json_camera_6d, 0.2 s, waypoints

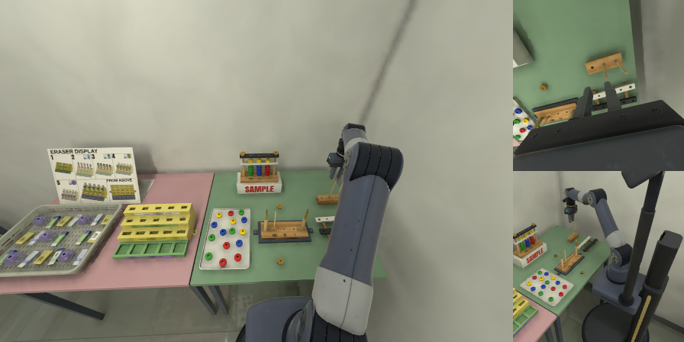R 371 25 806, -1 76 65, 100 -2 4, 25. Base. Camera 739, 0 -76 -65
{"arm": {"position": [0.371, 0.025, 0.806], "rotation": [-0.043, -0.646, 0.762, 0.999, -0.018, 0.042], "gripper": 0.025}, "base": [0.000, 0.000, 0.000]}

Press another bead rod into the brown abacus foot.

{"arm": {"position": [0.390, 0.024, 0.815], "rotation": [-0.043, -0.648, 0.760, 0.999, -0.021, 0.038], "gripper": 0.025}, "base": [0.000, 0.000, 0.000]}
